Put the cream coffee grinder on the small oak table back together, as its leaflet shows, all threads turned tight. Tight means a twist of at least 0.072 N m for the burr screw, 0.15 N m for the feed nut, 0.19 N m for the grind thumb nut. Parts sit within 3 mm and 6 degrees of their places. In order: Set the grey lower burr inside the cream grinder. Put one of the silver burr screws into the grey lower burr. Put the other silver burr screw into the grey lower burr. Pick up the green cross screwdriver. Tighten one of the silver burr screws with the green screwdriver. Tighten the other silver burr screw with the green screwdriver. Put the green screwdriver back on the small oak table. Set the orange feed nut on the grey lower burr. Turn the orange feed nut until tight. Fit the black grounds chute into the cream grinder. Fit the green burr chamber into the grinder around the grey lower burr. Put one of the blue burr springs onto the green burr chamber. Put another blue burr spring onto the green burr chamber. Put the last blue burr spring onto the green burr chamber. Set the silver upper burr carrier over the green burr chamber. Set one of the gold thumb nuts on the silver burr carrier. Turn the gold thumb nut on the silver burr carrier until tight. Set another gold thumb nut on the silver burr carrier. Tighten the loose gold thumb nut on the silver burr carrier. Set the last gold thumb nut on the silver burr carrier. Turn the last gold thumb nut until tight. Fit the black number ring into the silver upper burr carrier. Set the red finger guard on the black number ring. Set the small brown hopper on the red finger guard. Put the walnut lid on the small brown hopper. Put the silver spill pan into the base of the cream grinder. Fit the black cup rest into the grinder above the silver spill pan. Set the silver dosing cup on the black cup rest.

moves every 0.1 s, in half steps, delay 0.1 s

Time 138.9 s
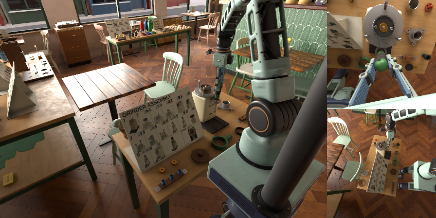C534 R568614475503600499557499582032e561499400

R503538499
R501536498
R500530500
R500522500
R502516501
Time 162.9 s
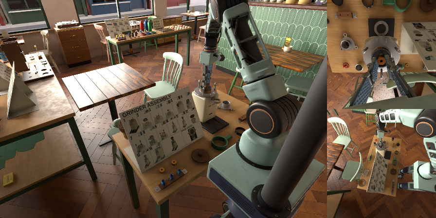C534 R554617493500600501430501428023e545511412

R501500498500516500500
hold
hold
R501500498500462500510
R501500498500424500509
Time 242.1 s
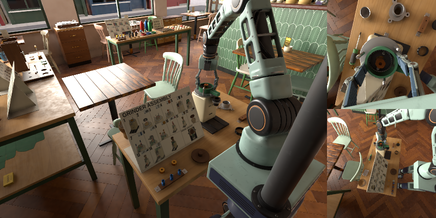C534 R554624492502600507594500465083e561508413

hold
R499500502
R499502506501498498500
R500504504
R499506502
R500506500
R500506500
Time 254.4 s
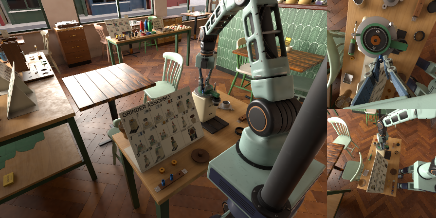C534 R548618479501600501591500459013e560502405

R500512500
R500510500
R500510500
R500508500
R500506500
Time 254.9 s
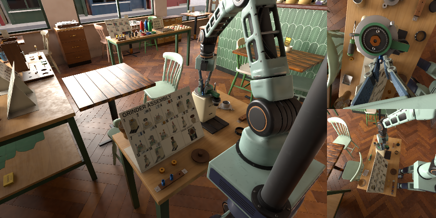C534 R548621479501600501591500459013e560503406

R500506500
hold
hold
R500502500500500500510
hold
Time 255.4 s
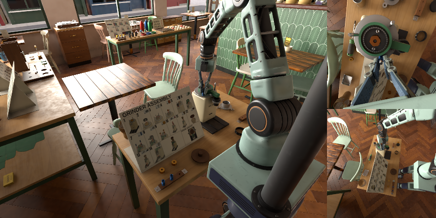C534 R548622479501600501591500459013e560503407

R500500500
hold
hold
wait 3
R500478500
R497460496500500500514
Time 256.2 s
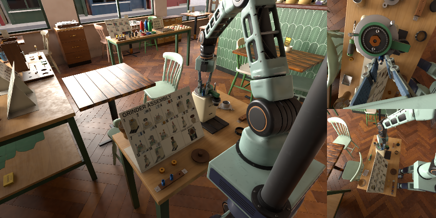C534 R548622479501600501591500459023e560503407

R488464475
R476484451
R466510429
R459530412
R456538406
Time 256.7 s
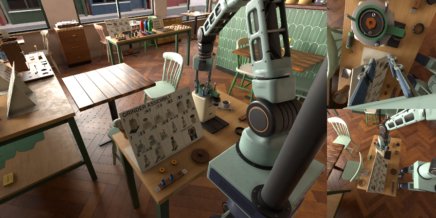C534 R542618467501600501591500459037e560498398

R457538407
R456538408497498501500
R455540407
R456540406
R457538407
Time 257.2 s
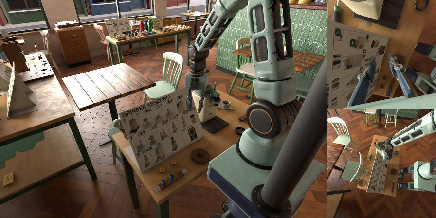C534 R530629441501600501591500459037e556494388

R458538409
R457538407
R456538406
R456538408
R458538409
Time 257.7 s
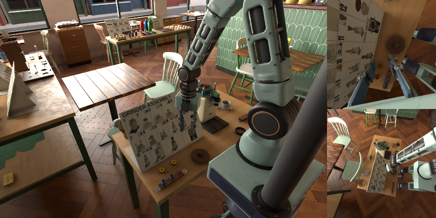C534 R518640415501600501591500459037e549494382

R456538408
R455538407
R456538406
R456538408
R461538416
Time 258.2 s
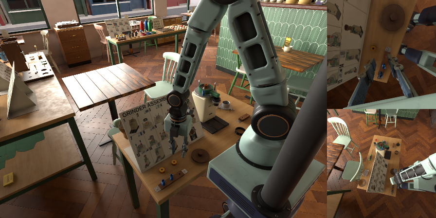C534 R506650389501600500591500459037e535497376

R472540442
R485538469
R492522489
R497506496
hold
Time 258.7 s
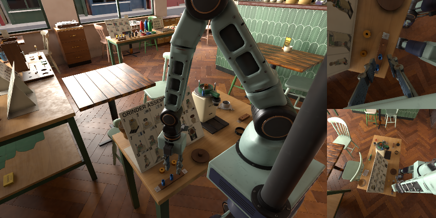C534 R501659377500600500591500459037e521504371

R502500501
hold
hold
R495516502
R492534502500498500500
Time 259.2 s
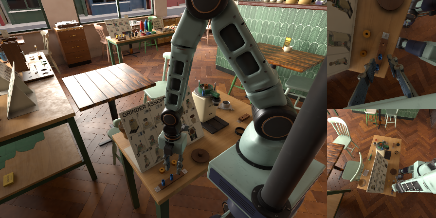C534 R501659377500600500591500459037e522504371

R492542502
R497540501
R497532501
R500522500
R500510500
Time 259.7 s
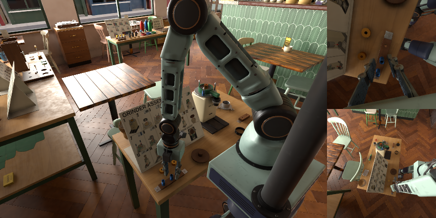C534 R499669378500600500592500460037e512512374

hold
hold
R500500500502500501471
hold
R500500500500500500500
hold
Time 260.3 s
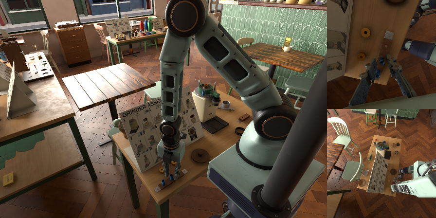C534 R500670378500600500592500460026e511513374

hold
hold
hold
hold
R500478500
R503458504
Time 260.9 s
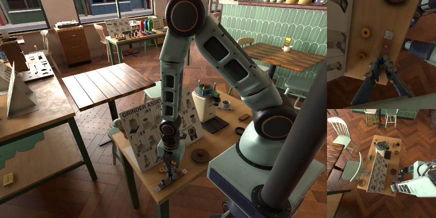C534 R500670378500600500592500460013e511513374

R512448516500504500500
R520444534498510499500
R533446557498516499500
R545450572500520500500e576464532
R549450578500520500500e578466528
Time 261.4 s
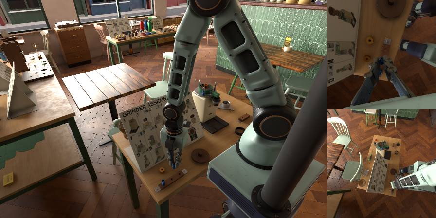C534 R504656385500600500589500454013e526502376

R548450580501522498500e573470517
R548450580501522498500e567474507
R549450581501522498500
R548450580501522498500
R548450580501520498500
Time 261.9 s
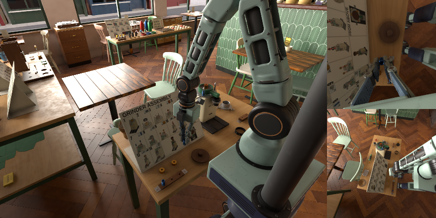C534 R518642408499600499577500436013e547494381

R548450580501520498500
R548450580501522498500
R548450580501522498500
R549450581501522498500
R549450581501522498500
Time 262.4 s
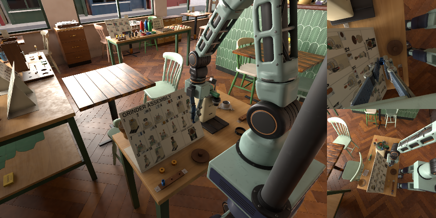C534 R531628430499600500563500422013e557491380

R549450581501522498500
R548450580501520498500
R549450581500520500500
R548452580500522500500
R548452583501522498500
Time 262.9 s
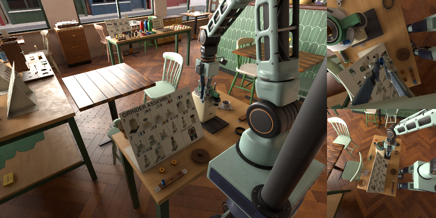C534 R544614453500600499546500411013e560492384

R550456584501522498500
R552464585503522499500
R553478588502522501500
R555488591500522500500
R554498590501520498500
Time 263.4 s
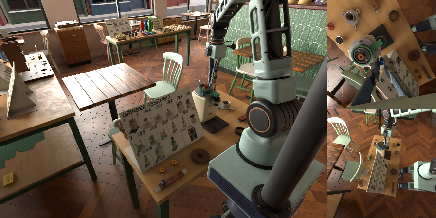C534 R558603476500600500526500403013e560497396

R548506583503518499500
R532520554503514499500
R516532525
R504522509503502499500
hold
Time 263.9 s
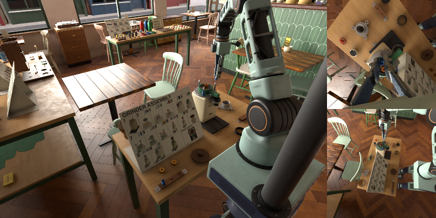C534 R569606494500600499512499401013e561507412

hold
hold
hold
R500504500
R500508500
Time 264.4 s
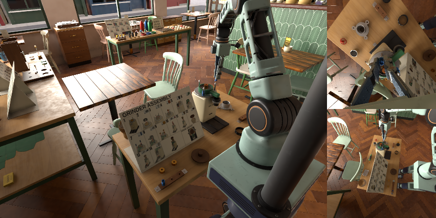C534 R569607494500600500511500401013e561507412

R500510500
R500510500
R500510500
R500510500
R500510500
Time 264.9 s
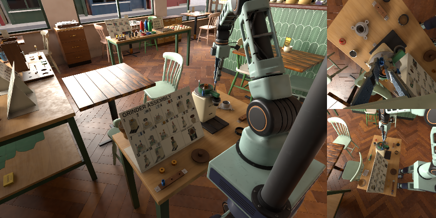C534 R569610494500600500511500401013e561508413

R500512500
R498512499
R498510499
R500510500
R500510500
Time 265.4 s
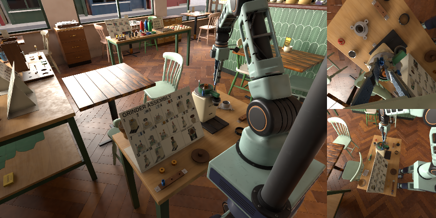C534 R569613494500600500511500401013e560508414

R500510500
R500510500
R500510500
R500510500
R500510500
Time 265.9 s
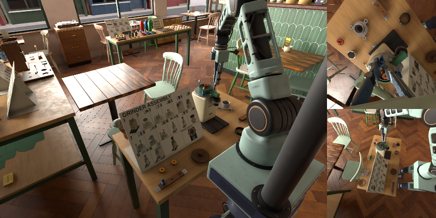C534 R569616494500600500511500401013e560509415

R500510500
R500512500
R500512500
R501510498
R501510498
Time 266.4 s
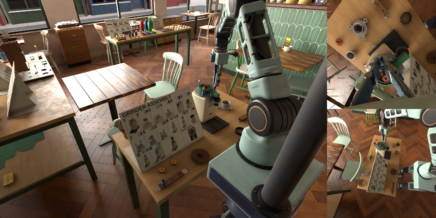C534 R569619494500600500511500401013e560510416

R500510500
R500510500
R500508500
R500506500
R500506500
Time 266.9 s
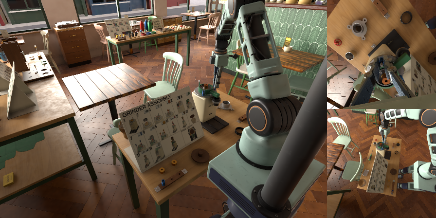C534 R569621494500600500511500401013e560511417

R500506500
R500504500
hold
R500502500500500500492
hold
hold
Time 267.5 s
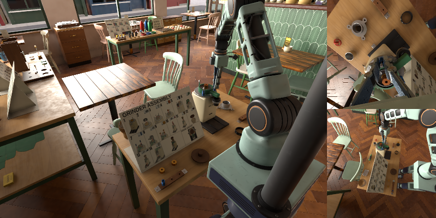C534 R569622494500600500511500401013e560511417

hold
hold
R500502500499500502510
R500500500
hold
hold
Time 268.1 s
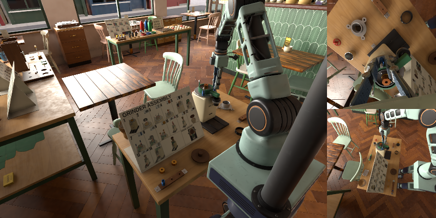C534 R569622494499600500511500401023e560511417

hold
hold
hold
R500480500
R499460497501500498514
R490448485501496498500
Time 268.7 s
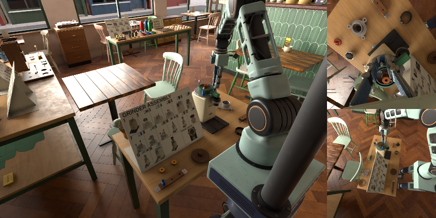C534 R569619494499600500511500401023e560511417

R479448468500490500500
R465452447500484500500
R450460428500478500500
R443470419499476502500
R444480415497474501500
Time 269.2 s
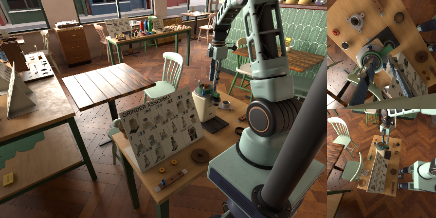C534 R560606481500600501525501403037e559500403

R444494415498474499500
R442510414498474499500
R444526415497474501500
R446538419497474501500
R445542420498474499500
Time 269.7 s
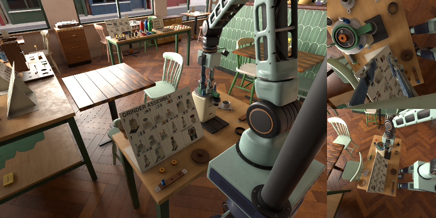C534 R544609457500600501548501412037e560492385

R445542420500476500500
R447544421499476502500
R449544422497476501500
R449544422498476499500
R447544421500476500500
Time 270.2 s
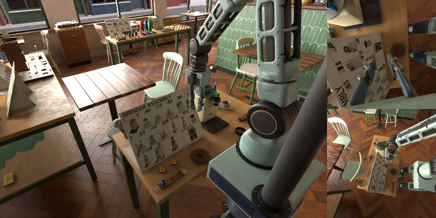C534 R530621435500600500567500426037e558490378

R446544419499476502500
R447544421499476502500
R449544422499476502500
R447544421499476502500
R447542421499476502500
